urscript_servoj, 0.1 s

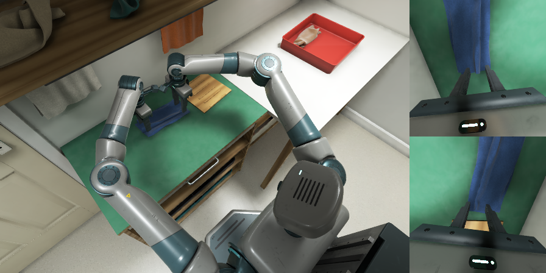R joints 109 21 -103 73 106 -88 -40, 722 -123 50, 6 0 -100, 100 0 6, 46. L joints 105 12 -95 61 101 -92 -41, 745 64 50, 5 0 -100, -100 0 -5, 46. Torso joints 457. Base. Camera 131 260 903, 38 -35 -85, -67 -74 0
servoj([1.9096, 0.3600, -1.7993, 1.2687, 1.8553, -1.5296, -0.6935]) # right
rq_move(163) # right
servoj([1.8243, 0.2133, -1.6638, 1.0733, 1.7646, -1.6121, -0.7188]) # left
rq_move(164) # left
set_torso([0.457])
set_base([0.000, 0.000, 0.0000])

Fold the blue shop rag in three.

servoj([1.8794, 0.3341, -1.7972, 1.1975, 1.8799, -1.5612, -0.7368]) # right
servoj([1.7964, 0.1653, -1.6642, 0.9516, 1.7820, -1.6472, -0.7906]) # left
